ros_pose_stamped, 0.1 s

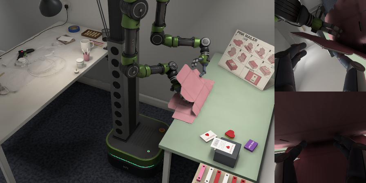R 400 -27 822, 78 8 -62, -3 100 9, 72, tips 0 -45 146, 12 44 146, -12 44 147. L 386 125 939, -4 -98 -19, 55 13 -82, 71, tips 0 43 146, 12 -45 147, -12 -45 147. Base. Camera 803 -1580 2052, -37 71 -60, 89 46 0
right_pose: {position: {x: 0.4000, y: -0.0274, z: 0.8215}, orientation: {x: 0.006, y: 0.900, z: 0.047, w: 0.434}}
right_gripper: {position: 0.0723}
right_thumb: {thumb_x: 0.0000, thumb_y: -0.0451, thumb_z: 0.1458}
right_index: {index_x: 0.0115, index_y: 0.0444, index_z: 0.1461}
right_middle: {middle_x: -0.0115, middle_y: 0.0442, middle_z: 0.1465}
left_pose: {position: {x: 0.3857, y: 0.1254, z: 0.9394}, orientation: {x: 0.236, y: 0.734, z: -0.615, w: 0.168}}
left_gripper: {position: 0.0708}
left_thumb: {thumb_x: 0.0000, thumb_y: 0.0432, thumb_z: 0.1456}
left_index: {index_x: 0.0115, index_y: -0.0446, index_z: 0.1469}
left_middle: {middle_x: -0.0115, middle_y: -0.0446, middle_z: 0.1469}
base: {forward: 0.0000, left: 0.0000, turn_left: 0.000}

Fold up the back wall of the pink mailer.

right_pose: {position: {x: 0.4007, y: -0.0280, z: 0.8148}, orientation: {x: 0.007, y: 0.902, z: 0.056, w: 0.428}}
right_gripper: {position: 0.0734}
right_thumb: {thumb_x: 0.0000, thumb_y: -0.0458, thumb_z: 0.1458}
right_index: {index_x: 0.0115, index_y: 0.0442, index_z: 0.1459}
right_middle: {middle_x: -0.0115, middle_y: 0.0445, middle_z: 0.1465}
left_pose: {position: {x: 0.4332, y: 0.1247, z: 0.9616}, orientation: {x: 0.231, y: 0.734, z: -0.613, w: 0.179}}
left_gripper: {position: 0.0727}
left_thumb: {thumb_x: 0.0000, thumb_y: 0.0453, thumb_z: 0.1457}
base: {forward: 0.0002, left: -0.0001, turn_left: 0.000}
